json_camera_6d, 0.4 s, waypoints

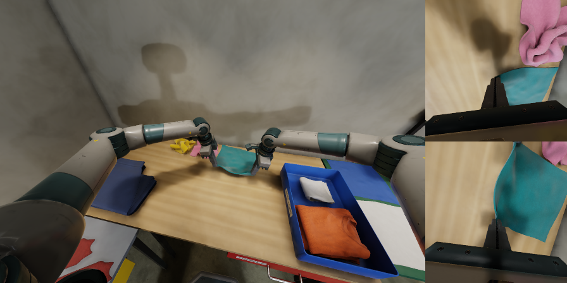R 223 167 776, -11 71 70, 13 -69 71, 3. L 12 124 794, 25 74 63, 17 -67 72, 3. Base. Camera 678, 0 -76 -65
{"right": {"position": [0.223, 0.167, 0.776], "rotation": [-0.986, -0.164, 0.016, 0.126, -0.690, 0.713], "gripper": 0.003}, "left": {"position": [0.012, 0.124, 0.794], "rotation": [-0.953, 0.076, 0.293, 0.168, -0.673, 0.720], "gripper": 0.003}, "base": [0.000, 0.000, 0.000]}

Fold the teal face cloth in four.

{"right": {"position": [0.217, 0.151, 0.724], "rotation": [-0.972, -0.234, -0.019, 0.158, -0.711, 0.685], "gripper": 0.001}, "left": {"position": [0.001, 0.124, 0.743], "rotation": [-0.960, 0.039, 0.279, 0.169, -0.710, 0.683], "gripper": 0.000}, "base": [0.000, 0.000, 0.000]}
